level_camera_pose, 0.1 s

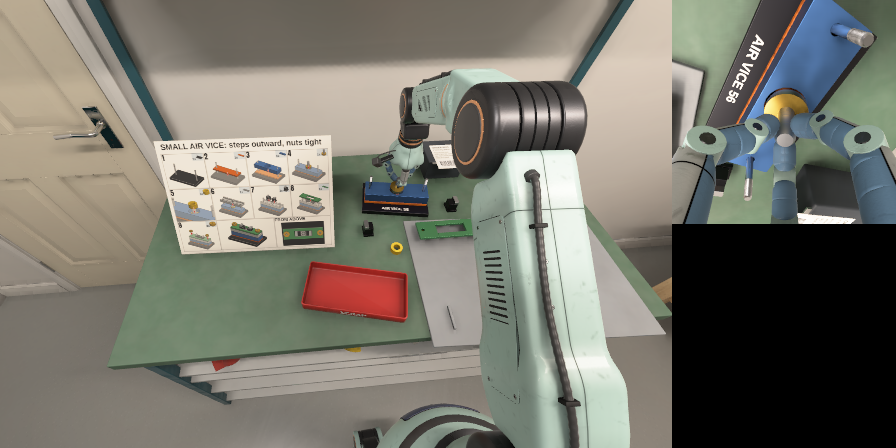R 183 597 630, 1 99 13, 7 -13 99, 11, tips 0 -12 147, 12 7 146, -11 7 147. Base. Head -5 52. Camera 700, 0 79 62, 100 0 0
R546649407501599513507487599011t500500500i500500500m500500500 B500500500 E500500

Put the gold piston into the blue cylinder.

R546649407501599512507488599000t500510495i490493494m512491493
